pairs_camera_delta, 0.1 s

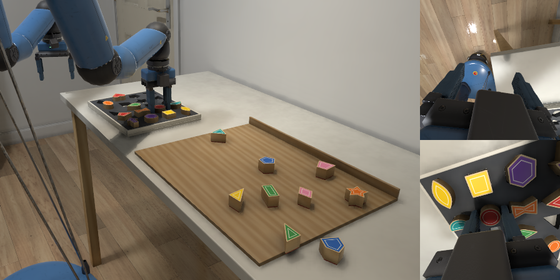R -159 -104 1282, -2 91 41, -86 19 -47, 43. L -551 -231 1469, -2 91 41, 97 -8 22, 94. Base. Camera 462, 2 -91 -41

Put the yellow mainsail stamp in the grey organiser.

R: position x=+0 y=-4 z=-2 rotation rx=+0.1 ry=+0.0 rz=+0.0 | L: position x=+0 y=+0 z=+0 | base forward=+0 left=+0 turn_left=+0.0
